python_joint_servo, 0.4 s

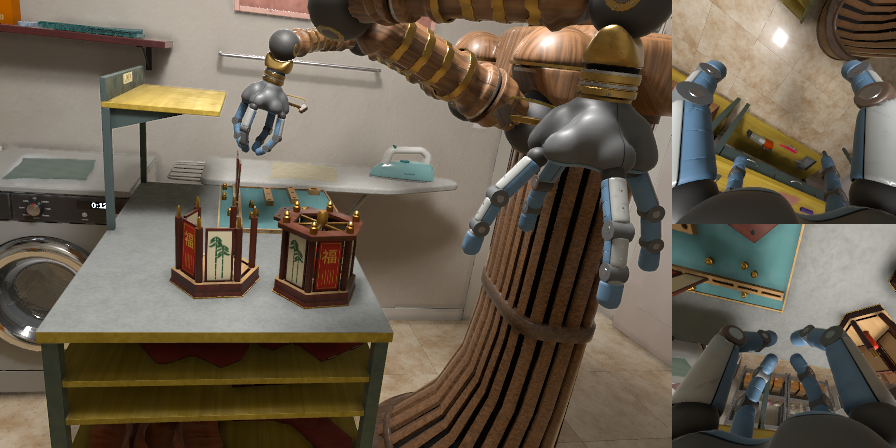R joints 51 107 -91 114 93 -73 -3, 685 -187 259, 26 5 -97, 36 92 14, 34, tips 0 -27 179, 27 0 178, 0 27 179, -27 0 178. L joints 11 110 75 126 -115 -90 -49, 201 655 340, 0 0 -100, 0 -100 0, 195, tips 0 110 179, 110 0 179, 0 -110 179, -110 0 179. Torso joints 327. Base. Camera 511 1218 544, -6 -94 -33, -99 2 10
right.servo_j([0.887, 1.873, -1.582, 1.997, 1.624, -1.279, -0.050])
right.gripper.move(0.034)
right.move_thumb(0.000, -0.027, 0.179)
right.move_index(0.027, 0.000, 0.178)
right.move_middle(0.000, 0.027, 0.179)
right.move_ring(-0.027, 0.000, 0.178)
left.servo_j([0.184, 1.922, 1.310, 2.198, -2.001, -1.571, -0.857])
left.gripper.move(0.195)
left.move_thumb(0.000, 0.110, 0.179)
left.move_index(0.110, 0.000, 0.179)
left.move_middle(0.000, -0.110, 0.179)
left.move_ring(-0.110, 0.000, 0.179)
torso.move(0.327)
base.move(0.000, 0.000, 0.000)

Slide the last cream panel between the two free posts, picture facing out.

right.servo_j([1.102, 1.846, -1.565, 2.037, 1.570, -1.217, -0.131])
right.move_index(0.027, -0.001, 0.178)
right.move_middle(0.000, 0.027, 0.178)
left.servo_j([0.183, 1.921, 1.312, 2.200, -1.999, -1.569, -0.857])
torso.move(0.328)
